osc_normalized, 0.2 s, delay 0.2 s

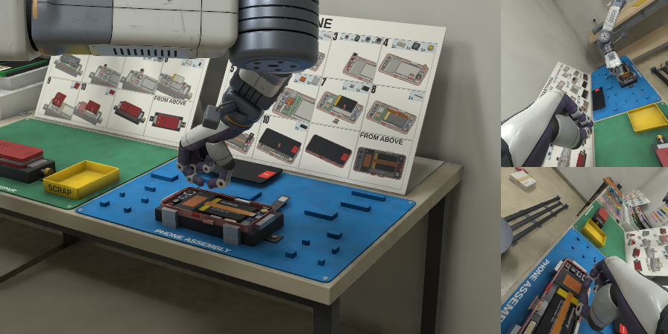R 494 -334 49, 9 -2 -100, 24 97 0, 0, tips 17 35 106, 19 58 108, 6 44 69, -10 42 60, -21 40 54. L 676 9 265, -5 -20 -98, -3 98 -20, 0, tips 14 -39 123, 21 -48 125, 4 -49 124, -12 -51 122, -28 -53 110. Base. Camera -652 -806 561, 88 31 -36, 32 -95 -1

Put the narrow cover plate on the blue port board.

[0.095, -0.153, -0.010, -0.048, -0.227, -0.011, 0.73, 0.000, 0.000, -0.007, 0.000, 0.000, 0.000, 0.001, 0.000, 0.016, 0.000, 0.000, 0.000, -0.001, 0.000, 0.008, 0.000, 0.000, 0.000, 0.000, 0.000, 0.000, 1.00, 0.000, 0.000, 0.000, 0.000, 0.000, 0.000, 0.000, 0.000, 0.000, 0.000, 0.000, 0.000, 0.000, 0.000, 0.000, 0.000, 0.000, 0.000]
